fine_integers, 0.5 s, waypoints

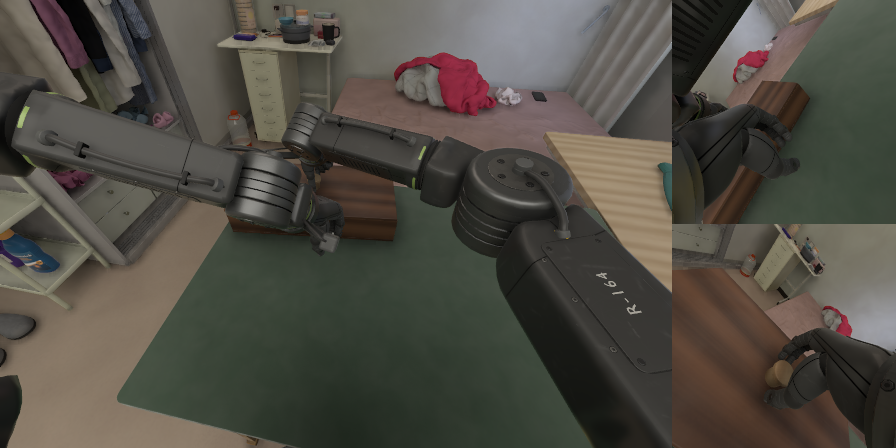R 640 106 91, 4 -3 -100, 100 8 4, 44, tips 13 11 104, 20 68 105, 6 68 105, -9 34 56, -18 32 49. L 439 53 114, 0 0 -100, -91 42 0, 24, tips 12 -21 105, 20 -57 105, 5 -57 106, -8 -34 55, -18 -33 50. Base. Camera 134 9 480, 69 6 -72, 9 -100 0
63997,10582,9146,20950,22786,101,4445,1267,1052,10421,2001,6763,10539,559,6752,10487,-863,3375,5573,-1806,3249,4928,43851,5270,11380,16857,-26461,43,2354,1247,-2114,10456,1954,-5718,10540,543,-5738,10554,-826,-3410,5533,-1795,-3304,5029,0,0,0

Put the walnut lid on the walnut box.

63541,10624,11888,20935,22777,114,4456,1275,1062,10423,1998,6783,10541,562,6759,10483,-864,3374,5578,-1764,3259,4909,43858,5273,11378,16864,-26470,20,2327,1257,-2160,10454,1950,-5714,10541,540,-5676,10555,-831,-3428,5552,-1775,-3315,5033,-21,-6,0
